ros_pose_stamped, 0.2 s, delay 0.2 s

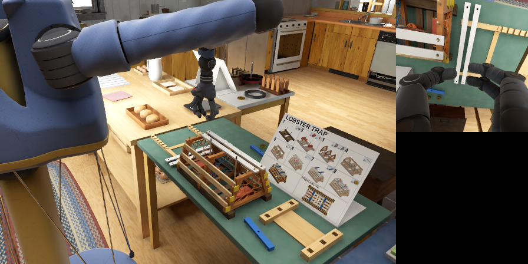R 640 65 988, -1 1 -100, -28 96 1, 20, tips 0 -22 159, 15 21 160, -15 20 160. Camera 96 -1127 1575, 35 82 -45, 92 -39 1
pose: {position: {x: 0.6403, y: 0.0646, z: 0.9885}, orientation: {x: 0.140, y: -0.990, z: -0.006, w: 0.004}}
gripper: {position: 0.0198}
thumb: {thumb_x: 0.0000, thumb_y: -0.0217, thumb_z: 0.1586}
index: {index_x: 0.0152, index_y: 0.0210, index_z: 0.1605}
middle: {middle_x: -0.0152, middle_y: 0.0203, middle_z: 0.1603}

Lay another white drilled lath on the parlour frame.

pose: {position: {x: 0.6420, y: 0.1019, z: 0.9165}, orientation: {x: 0.098, y: -0.995, z: -0.012, w: 0.004}}
gripper: {position: 0.0199}
thumb: {thumb_x: 0.0000, thumb_y: -0.0222, thumb_z: 0.1587}
index: {index_x: 0.0152, index_y: 0.0211, index_z: 0.1604}
middle: {middle_x: -0.0152, middle_y: 0.0211, middle_z: 0.1602}
